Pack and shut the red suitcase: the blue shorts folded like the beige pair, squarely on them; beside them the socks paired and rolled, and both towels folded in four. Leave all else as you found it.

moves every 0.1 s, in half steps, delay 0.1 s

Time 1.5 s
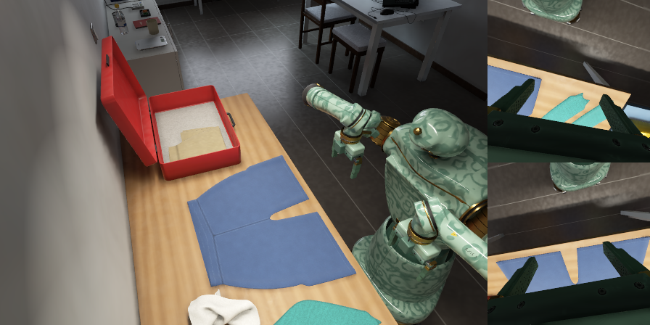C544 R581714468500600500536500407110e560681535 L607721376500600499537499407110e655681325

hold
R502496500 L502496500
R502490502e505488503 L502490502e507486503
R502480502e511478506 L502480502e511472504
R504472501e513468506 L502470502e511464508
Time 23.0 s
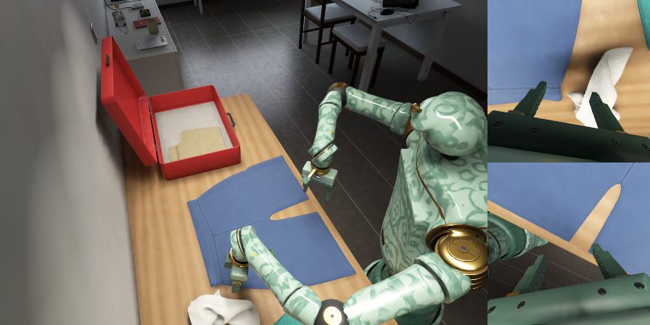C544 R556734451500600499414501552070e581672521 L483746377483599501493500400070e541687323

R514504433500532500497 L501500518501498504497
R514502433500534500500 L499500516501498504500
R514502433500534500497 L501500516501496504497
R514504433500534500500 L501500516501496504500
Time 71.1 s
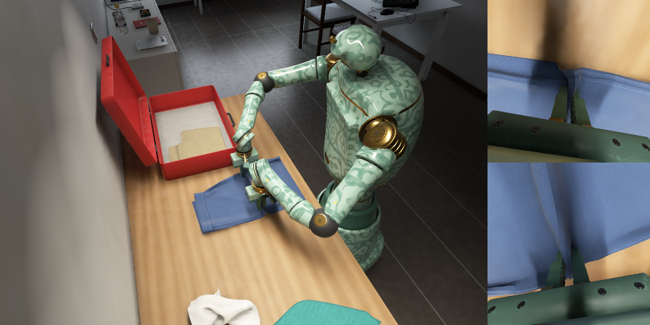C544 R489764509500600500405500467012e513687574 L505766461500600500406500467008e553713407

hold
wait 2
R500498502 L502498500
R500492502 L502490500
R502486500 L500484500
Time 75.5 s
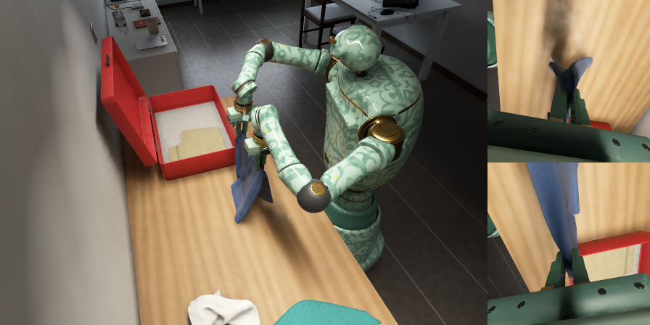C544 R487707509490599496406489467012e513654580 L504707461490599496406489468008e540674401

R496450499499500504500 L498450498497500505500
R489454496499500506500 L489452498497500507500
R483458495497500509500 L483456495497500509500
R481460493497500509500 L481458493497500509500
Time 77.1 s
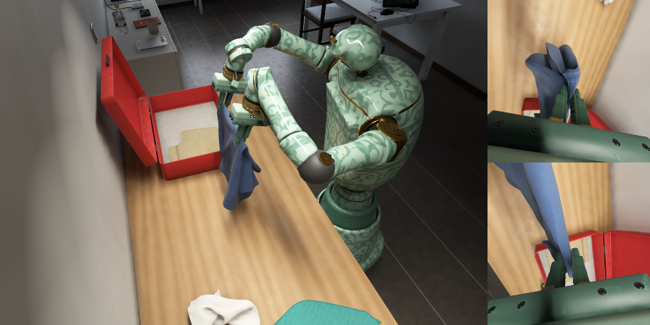C544 R471671503466593488412464470012e518636575 L488671455467594489412465470007e540650405

hold
hold
hold
hold
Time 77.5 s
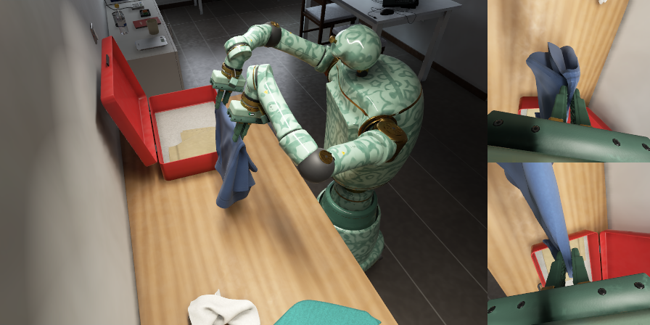C544 R470669503465593488412463470012e519635574 L486669455465593488412463470007e540649406

hold
hold
hold
hold
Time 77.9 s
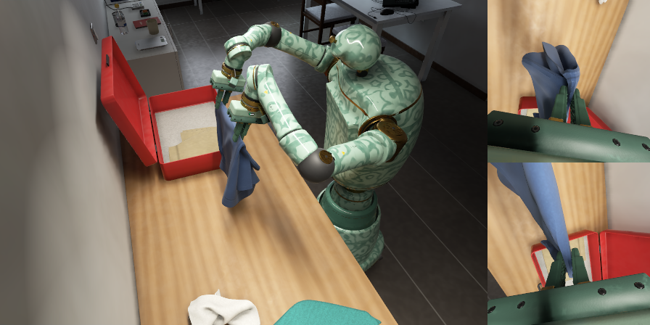C544 R470669503465593488412463470012e519635574 L486669455465593488412463470007e540649406

hold
hold
hold
hold
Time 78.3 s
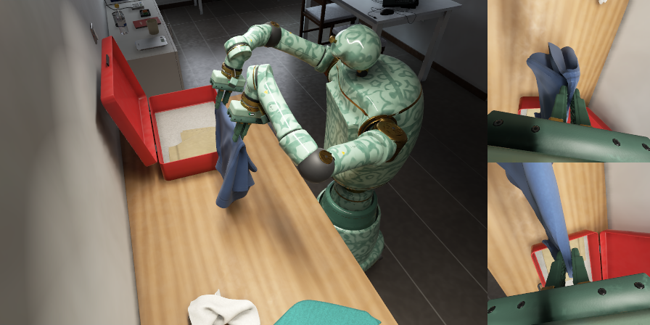C544 R470669503465593488412463470012e519635574 L486669455465593488412463470007e540649405

hold
hold
hold
hold
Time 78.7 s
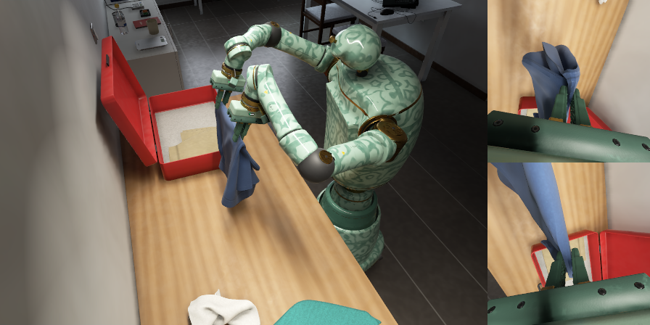C544 R470669503465593488412463470012e519635574 L486669455465593488412463470007e540649405

hold
hold
hold
hold
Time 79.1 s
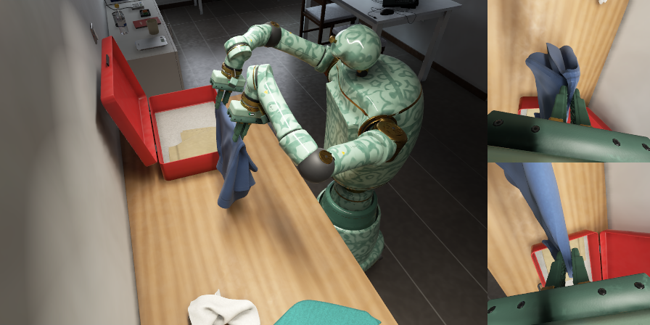C544 R470669503465593488412463470012e519635574 L486669455465593488412463470007e540649405

hold
hold
hold
hold
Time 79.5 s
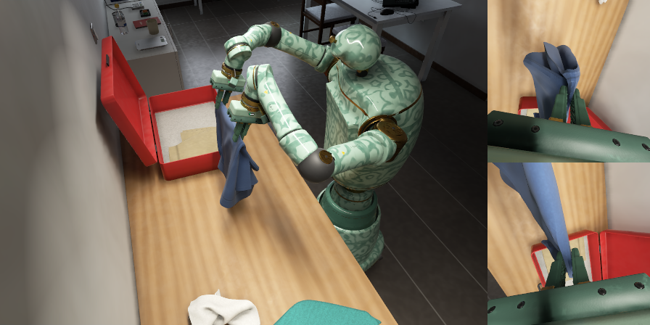C544 R470669503465593488412463470012e519635574 L486669455465593488412463470007e540649405

hold
hold
hold
hold
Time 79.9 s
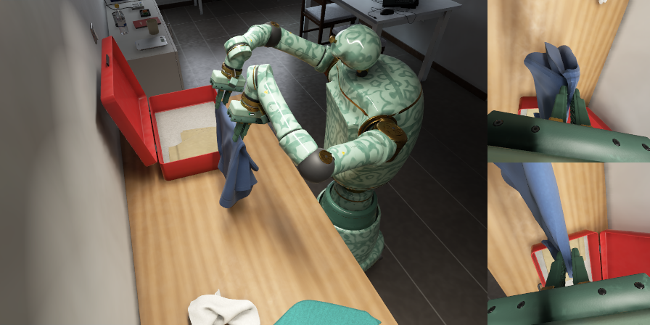C544 R470669503465593488412463470012e519635574 L486669455465593488412463470007e540649405

hold
hold
hold
hold
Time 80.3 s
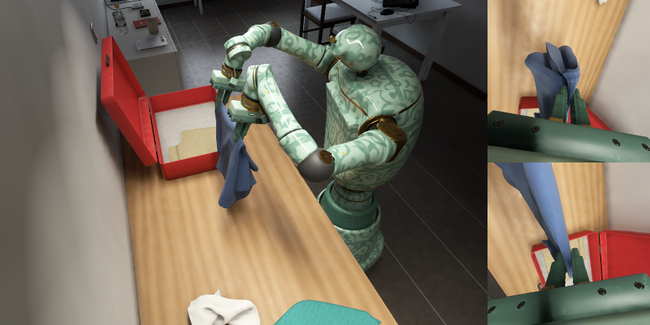C544 R470669503465593488412463470012e519635574 L486669455465593488412463470007e540649405

hold
hold
hold
B500499500
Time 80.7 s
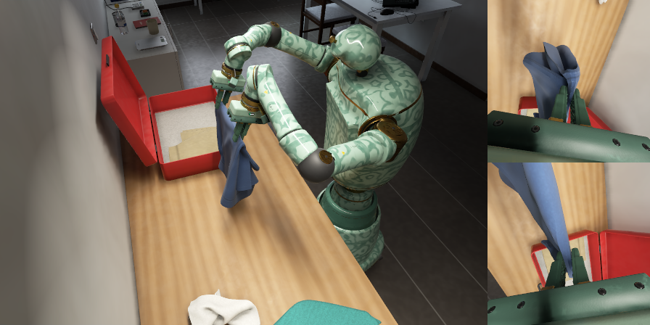C544 R470669503465593488412463470012e519635574 L486669455465593488412463470007e540649405

B502495500
B505488500
B508480501
L499498506498500500500 B511473501
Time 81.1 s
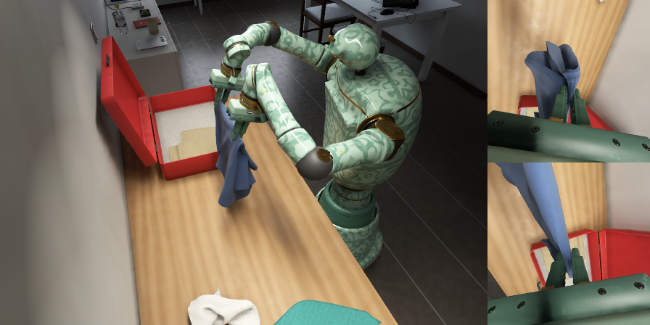C544 R468669506465593488412463470012e518635576 L485669458465593489412463470007e539649408

B514467501
B517460501
B519455501
B521450501
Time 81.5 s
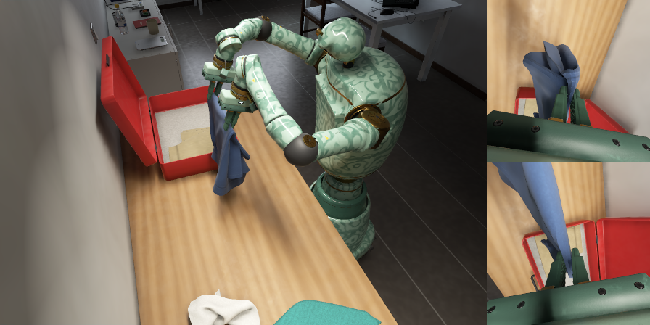C544 R460669520465593488412463469012e510635589 L477669472465593488412463470007e532649421

B522447501
B522446502
B522445502
B523445502
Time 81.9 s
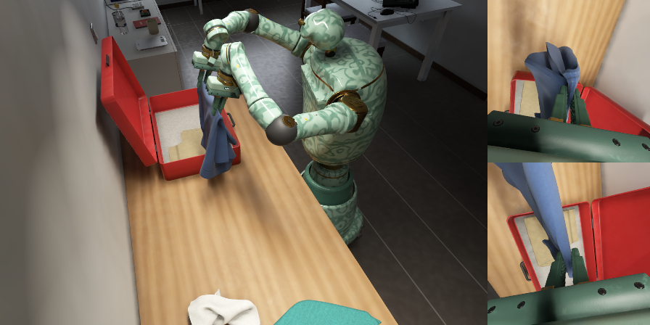C544 R448669542465593488412463469012e498635610 L465669493465593488412463469007e520649442

B522447501
B521451501
B519455501
B516460501
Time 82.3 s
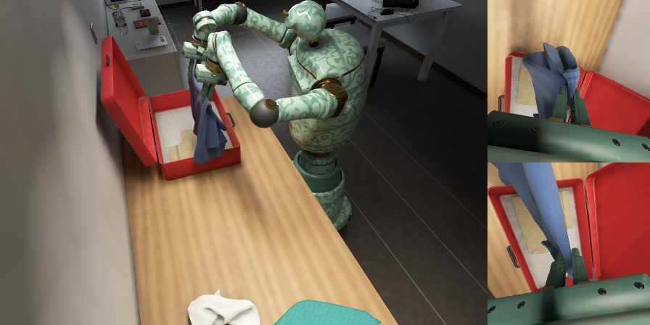C544 R436669562465593487413463469012e486635631 L454669514465593487412463469007e509649463

B514466501
B511473501
B508480501
B505488500
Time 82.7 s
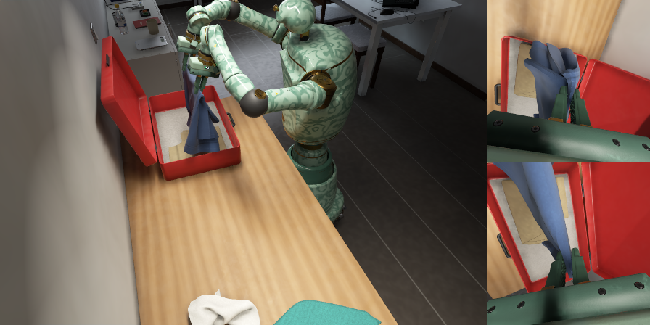C544 R429669575465593487413463469012e478635645 L447669527465593487413463469007e502649477

hold
hold
hold
hold
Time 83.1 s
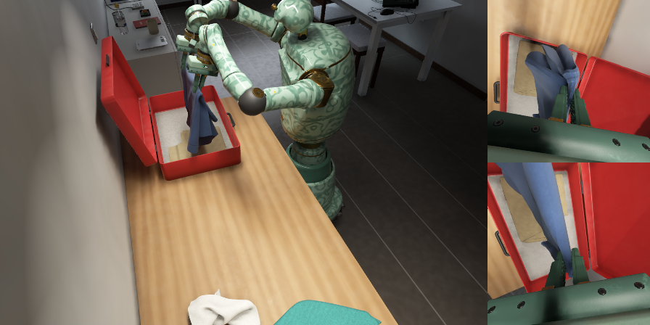C544 R429669576465593487413463468012e477635648 L446669528465593487413463469007e500649480

hold
hold
L502498500
hold
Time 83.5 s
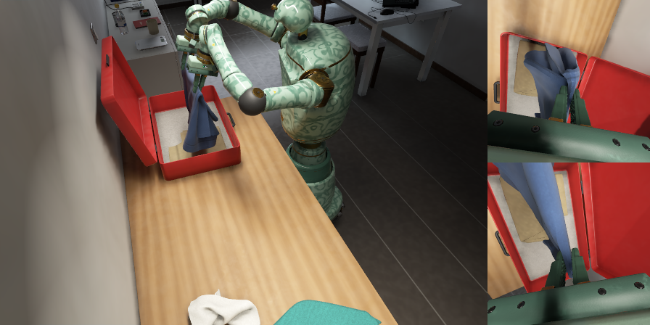C544 R429669576465593487413463469012e477635648 L446669528465593487413463469007e500649480

hold
hold
hold
hold
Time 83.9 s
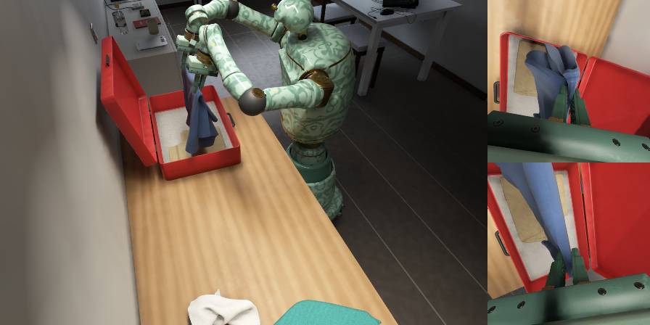C544 R429669576465593487413463469012e477635647 L446669528465593487413463469007e500649480

hold
hold
hold
hold
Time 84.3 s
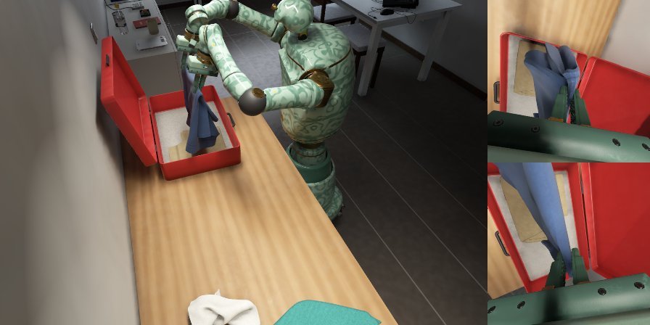C544 R429669576465593487413463469012e477635647 L446669528465593487413463469007e500649480

hold
hold
hold
hold
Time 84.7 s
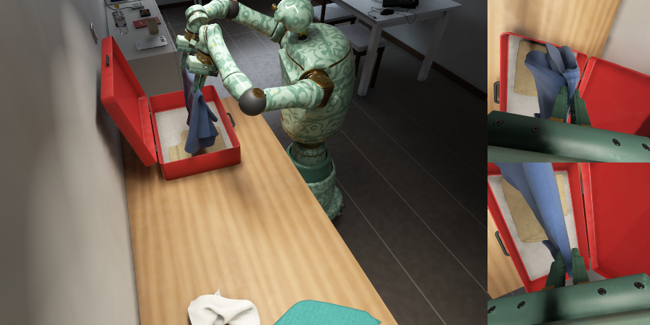C544 R429669576465593487413463469012e477635647 L446669528465593487413463469007e500649480

hold
hold
hold
hold
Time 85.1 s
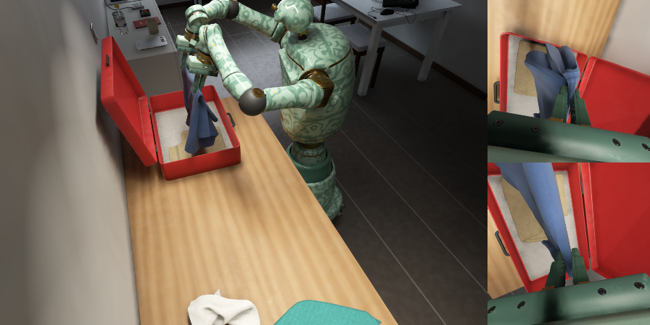C544 R429669576465593487413463469012e477635647 L446669528465593487413463469007e500649480

hold
hold
hold
R490502502498502502500 L488502502498502502500
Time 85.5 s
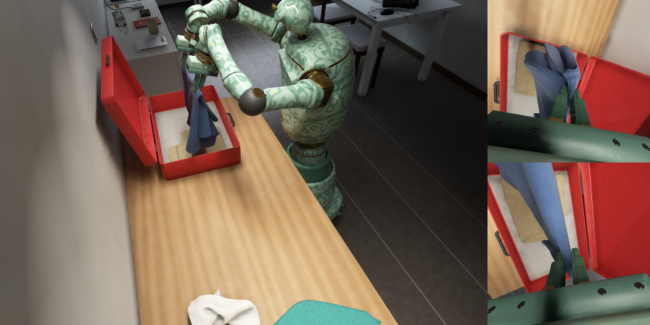C544 R429669576465593487413463469012e477635647 L446669528465593487413463469007e500649480

R478506503499502504500 L474506502499502504500
R473510506499504506500 L466508503499502506500
R473508506499504506500 L466506505499504508500
R475508506499504506500 L468506505499504508500
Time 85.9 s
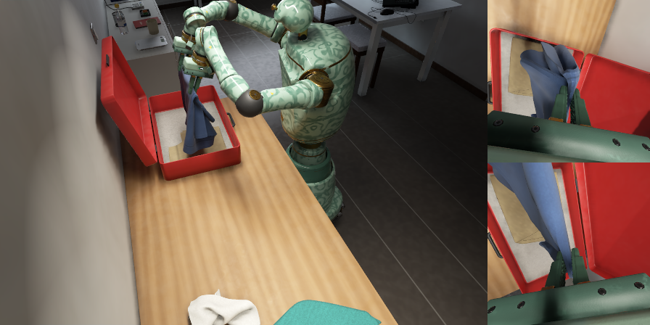C544 R424671577462592487413460471012e476636647 L440671529462592487413460471007e498651482

R475508506499502506500 L468504503499504506500
R472508504497502507500 L466506503497504507500
R473506506497504507500 L466506505497504507500
R475506506499504506500 L468506505499502508500e485530519
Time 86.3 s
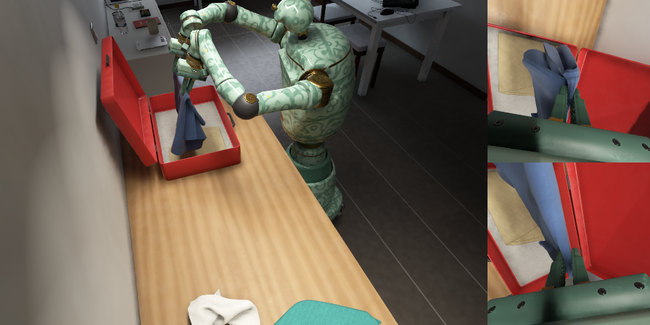C544 R418673578458590487414456473012e475638647 L433673529458590487414456474007e495656485

R476508504499502504500 L470508503499502508500
R478516499499502504500 L474516500499502506500
R479524497499502504500 L477522496499502504500
R481528493499500504500 L479524495499500504500
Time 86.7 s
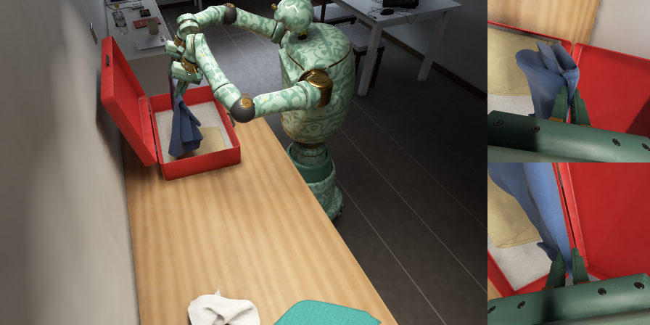C544 R412676578455588487415453476012e474641646 L426676529455588487415453475007e492662489

R481526493 L481526495499500506500
R481526495499500504500 L481526495
R481526495499500504500 L481526493499500504500
R481526495499500504500 L481526495499500504500
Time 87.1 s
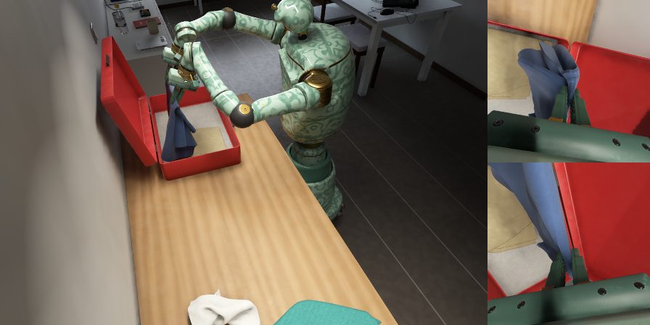C544 R407682577452587487416451476012e472645645 L421682528453587487416451476007e491668489

R481528495 L481526495499500504500
R481528493499500504500 L479526495499500504500
R481526493 L481526495499500504500
R481526495499498504500 L481526495499500506500
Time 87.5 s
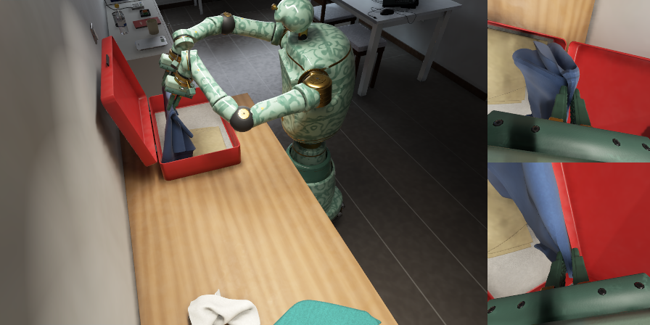C544 R403688576451586486417449477012e471649643 L417688527451586486417449477007e491674491

R483526497 L483526495
R493528497 L491528497
R504532499 L502530502e506528497
R509532503 L509530503e507530495
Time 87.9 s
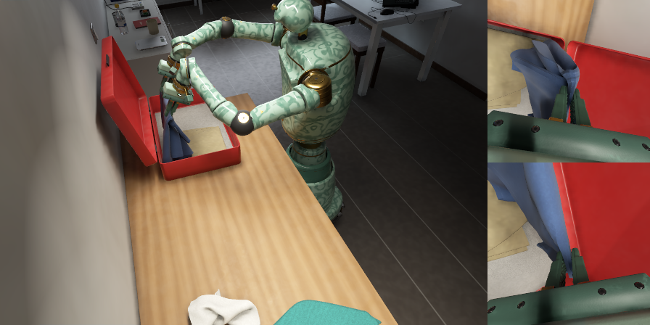C544 R400695575450585485418447476011e470654641 L414695526450585485418447477007e491679491

R511532504 L511530502
R515526506 L515526504
R521520505500500498500 L521520505
R523516504 L523516506502500498500
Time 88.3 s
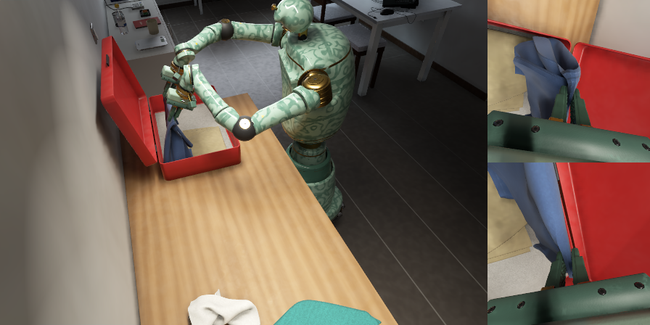C544 R402701575449585485418447476011e470657644 L416702527449585485418447477007e492684490

R523518506502500498500 L523516504
R523518506502500498500 L521518507502500498500
R523518506501500496500 L521518507
R523518506 L523516506500500498500
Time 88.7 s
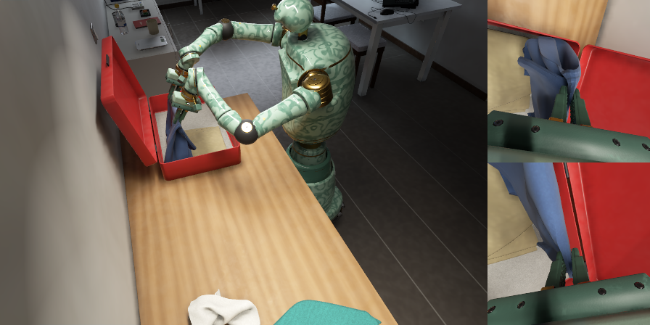C544 R407706577451586486418449476012e470658647 L421706528451586486418449476007e494686488

R523518506 L523516504499500496500
R523520506501500496500 L523520506501500496500
R523522506 L523524506501500496500
R523524506501500496500 L523524506501500496500
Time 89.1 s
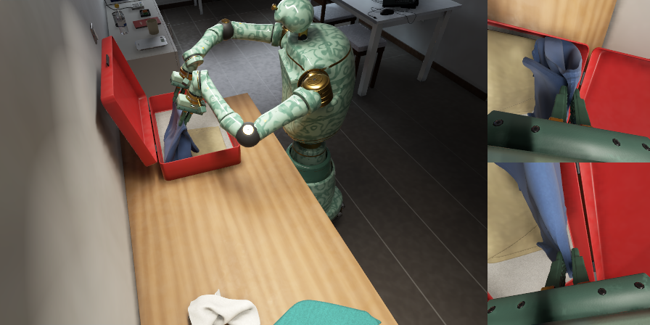C544 R411710578453587487416451476012e469660650 L425710529453587487416451476007e495688486

R523524506501500494500 L523524506501500496500
R525526506501500494500 L525524506501500496500
R525526506501500496500 L525526506501500496500
R523524506501500496500 L523524506501500496500
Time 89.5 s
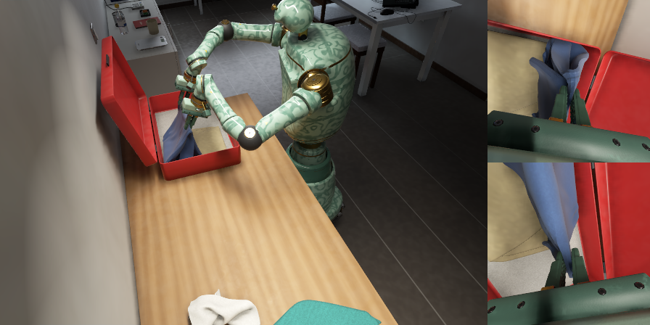C544 R416716579456589487415454475012e469662652 L430716530455589487415454475007e497691485

R523524506501500494500 L523524506501500496500
R523524506501500494500 L523524506501500496500
R523524506501500496500 L521524507501500496500
R515514504 L515514504
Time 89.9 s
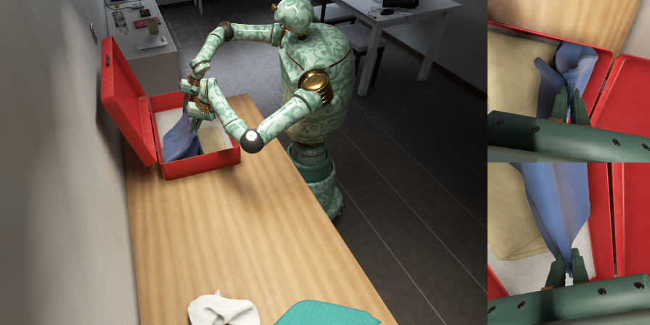C544 R421721581459590488413457475012e469664654 L435721532458590488413457475007e499693483

R506504501 L506504501500500498500
hold
hold
hold
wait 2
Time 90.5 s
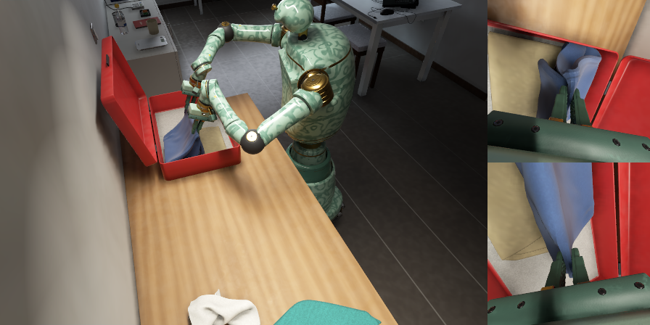C544 R422723581460591488413458475012e469665655 L436723532459591488413458475007e499694483

R500496500 L500496500
R496488499500500502500 L496488499
R494480499 L493480497500500502500
R491476497499500504500 L491476497499500504500
R489476498 L489474498499500504500
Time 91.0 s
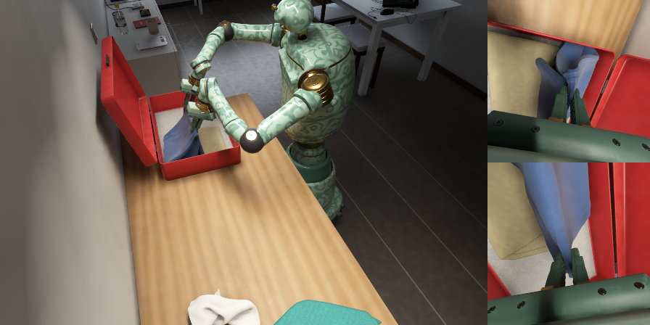C544 R421720581459590488413457475012e470664654 L435720532459590488413457475007e499693483

R489476498499500504500 L489474498499500504500
R489474498 L491476497499500504500
R489474498499500504500 L491476497499500504500
R489476498499500504500 L489476498499500504500
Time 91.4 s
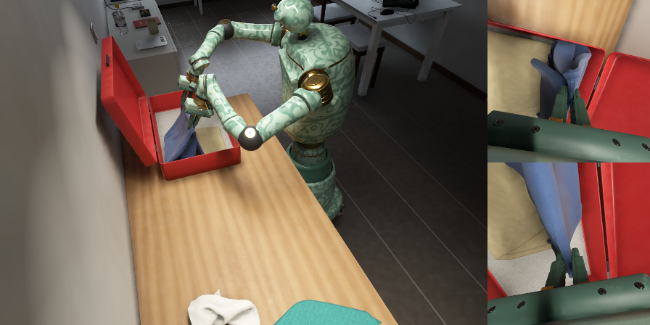C544 R418715580456589488414454476012e470661654 L432715531456589487415454475007e498690484

R481486495499500504500 L481484495499500506500
R472494492499500506500 L472494492499500506500e498512511
R468498491499500506500 L468498491499500506500
R470500491497500507500 L468498493499500506500
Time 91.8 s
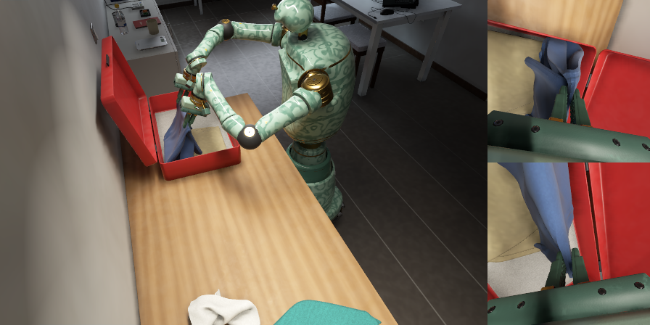C544 R413713579453587487416451476012e470660652 L427713530453587486416451476007e497690485

R470498491497500509500 L468498493497500509500
R470498491499500508500 L468498493497500509500
R468498491499500506500 L468496491499500508500
R468498493497500507500 L470496491499500508500
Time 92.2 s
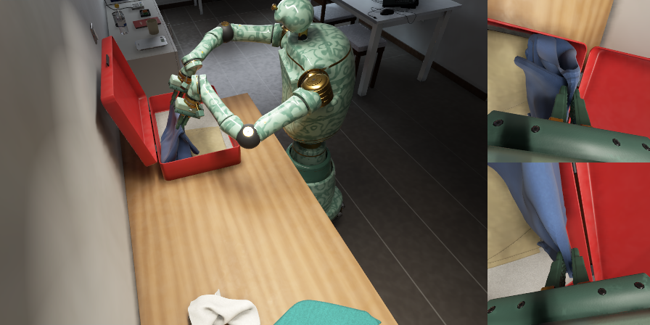C544 R406713577449585486418447477011e469662649 L420713528449585485419447476007e496691487

R470498493497498509500 L470498491497500509500
R472500492 L472500492497502507500
R483510495499500504500 L483510497499502504500
R495520497 L494520499
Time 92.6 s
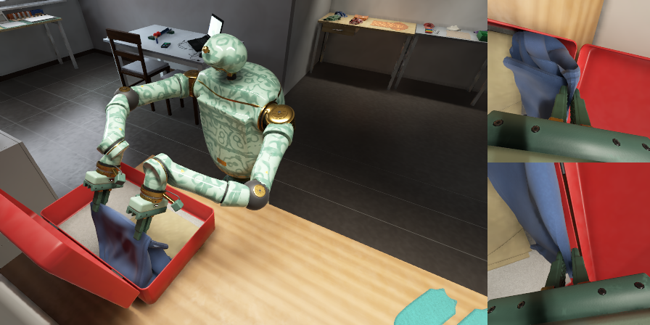C540 R386668390470583452456444430011e390618488 L429667363470582452456443431007e514646389

R500526500 L500526500
R501526503e499524502 L502526501
R501526503 L502526501
R502526504 L502526504
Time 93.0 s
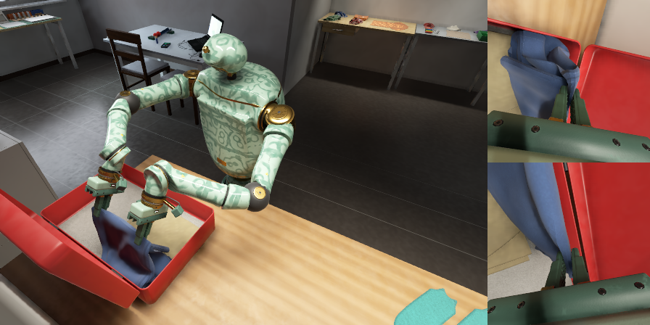C540 R385673390470582452456443431011e391622488 L428673363470582452456443431007e514648390

R508522510503500499500 L507520512
R513516518 L513514518503500499500
R514512523504500498500 L515512521504500498500
R515512524505500496500 L514512523504500498500
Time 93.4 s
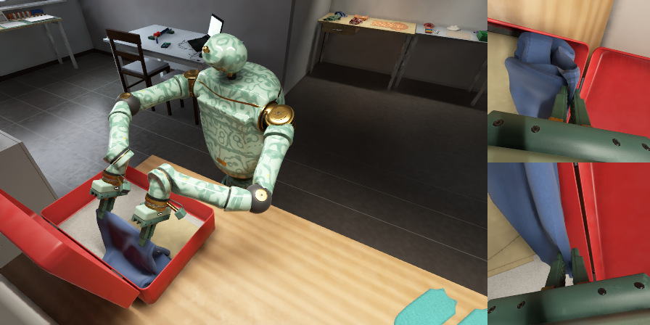C540 R387678392470583453456444430011e390625489 L430678365470583453456444430007e516651391

R514512523505500496500 L515512521504500498500
R515512521504500498500 L516512522504500498500
R516512522504500498500 L516512522504500498500
R515512524505500496500 L514512523505500496500
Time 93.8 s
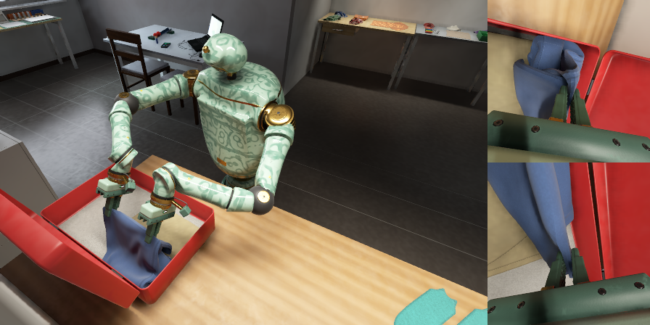C540 R390681397472585455455447428011e388625491 L433681370471585455455447428007e518653391

R514512523505500496500 L512512522505500496500
R513512520505500496500 L514514523505500496500
R515512521506500499500 L516512520
R515512521506500499500 L515512521504500498500
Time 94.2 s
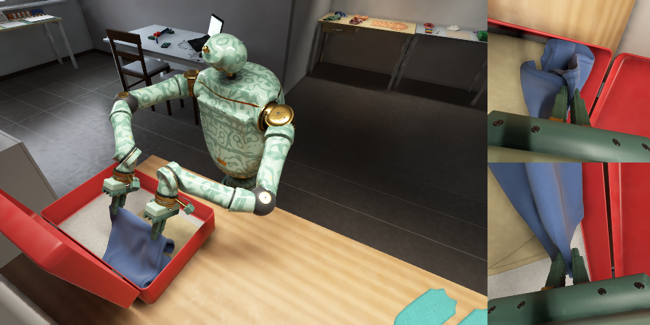C540 R393684402474587458453451427011e387626493 L436684375473587458453450427007e520654391

R514510523505500496500 L515512521505500496500
R514512523505500496500 L515512521505500496500
R515512521505500496500 L514512523505500496500
R515512521505500496500 L514512523505500496500
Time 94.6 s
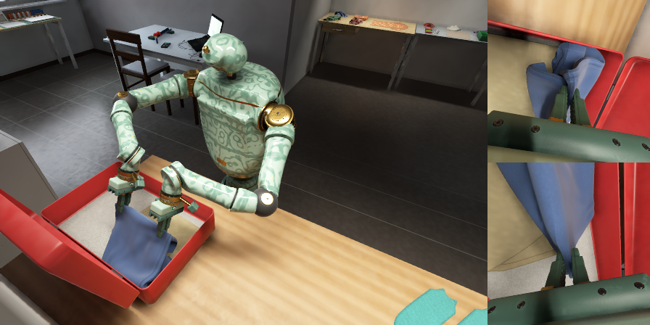C540 R396687406475589461453454425012e385626495 L439686379475589461452454425007e521655391

R514512523505500496500 L515512521504500498500
R515512521504500498500 L513512520506500499500
R509506513503500499500 L509506513504500498500
R504502505
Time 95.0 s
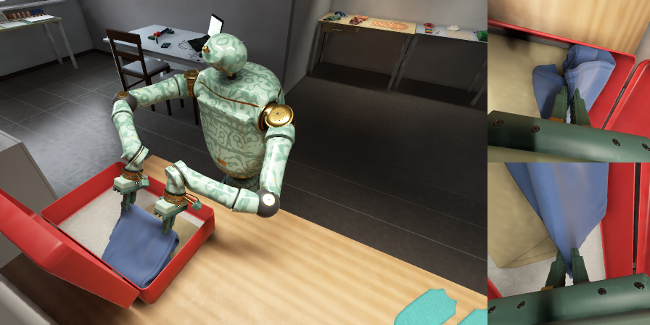C540 R398689410477590464452457424012e384627496 L441689383477590464452457424007e523657391

hold
hold
hold
R506504509504500498500 L506506509504500498500
R511510516505500496500 L513512518505500496500
